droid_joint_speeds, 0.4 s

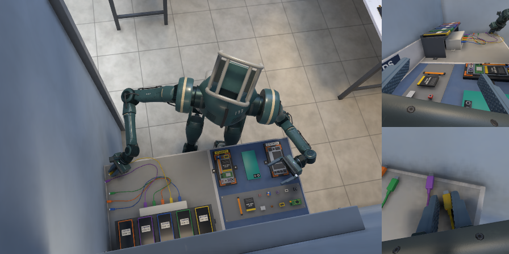R joints -12 64 1 108 -163 68 72, 440 -557 865, 51 -54 -67, -73 -69 0, 21. L joints -16 25 42 116 115 -83 97, 348 321 1000, 55 -83 -7, -79 -50 -35, 110. Torso joints 390. Base. Camera 690 -162 2515, -33 0 -94, -13 99 5

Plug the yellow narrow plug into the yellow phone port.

[0.01, 0.00, -0.01, -0.01, -0.01, 0.00, -0.01, 1.00, 0.00, 0.00, 0.00, 0.01, 0.00, 0.00, 0.00, 0.00, -0.001, 0.000, 0.000, 0.000]
